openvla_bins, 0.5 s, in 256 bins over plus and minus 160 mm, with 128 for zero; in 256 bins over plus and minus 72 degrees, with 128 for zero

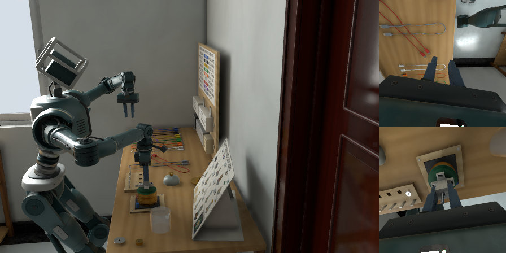R -189 219 1632, 1 96 29, 10 29 -95, 24. L -330 -61 2056, 1 96 29, -99 -3 14, 27. Base. Camera 805, -1 -96 -29

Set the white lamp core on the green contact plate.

128 135 130 128 128 128 41 128 128 128 128 128 128 62 128 128 128
